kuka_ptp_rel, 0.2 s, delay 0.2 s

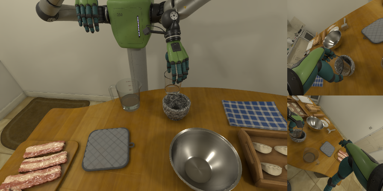R joints 105 21 -64 96 78 -97 50, 512 0 405, 0 0 -100, 92 39 0, 96, tips 15 -36 106, 21 130 107, 4 131 108, -13 131 105, -30 124 85. L joints -38 129 36 114 76 -61 83, 543 310 214, -1 0 -100, -93 -38 1, 70, tips 15 -5 125, 21 -89 125, 4 -91 125, -13 -86 122, -28 -86 110. Camera 1100 329 587, -73 -20 -66, -21 98 -7

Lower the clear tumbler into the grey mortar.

L: PTP_REL {A1 -1.39, A2 -0.07, A3 -0.54, A4 -1.05, A5 -1.04, A6 1.43, A7 -0.01}
L: GRIP(55.3)
